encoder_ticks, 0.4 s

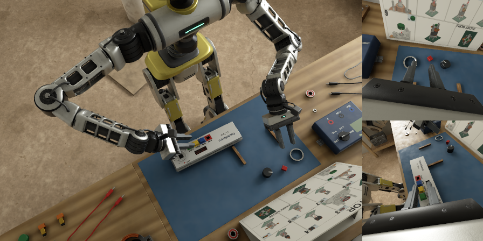R joints 100 81 -119 120 -50 40 -67, 370 -194 970, 16 76 -63, 98 -21 0, 22. L joints 40 28 -50 108 -163 78 46, 546 100 934, 72 -11 -69, -15 -99 0, 31. Torso joints 432. Base. Camera 767 -362 1958, -43 17 -89, 51 86 -9
3188,2971,697,3418,1484,2500,1284,22,2506,2361,1482,3279,191,2933,2569,31,432,0,0,2048

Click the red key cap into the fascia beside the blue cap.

3208,2956,703,3404,1467,2491,1344,22,2725,2243,1219,3052,180,3023,2935,31,433,0,0,2048
